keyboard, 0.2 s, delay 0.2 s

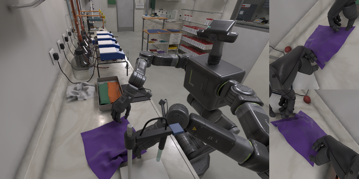R -50 517 465, -1 100 0, -75 0 -67, 23, tips 15 29 124, 21 66 125, 4 66 125, -13 67 122, -27 69 109. L 43 505 299, -1 100 0, 99 1 12, 14, tips 15 -33 125, 21 -61 125, 4 -62 125, -12 -62 122, -27 -64 109. Base. Camera 547, 1 57 82, 100 -2 0

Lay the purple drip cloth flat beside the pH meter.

R> f4
